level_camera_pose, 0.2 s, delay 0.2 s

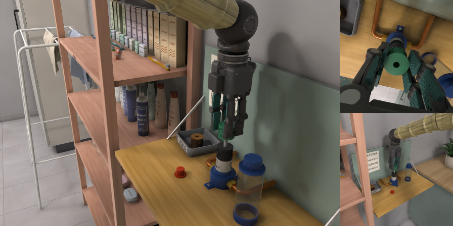R 132 320 626, 0 100 1, 45 0 -89, 35. Camera 482, 0 42 91, 100 0 0
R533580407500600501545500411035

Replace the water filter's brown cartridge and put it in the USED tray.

R533587406500600501545500411000
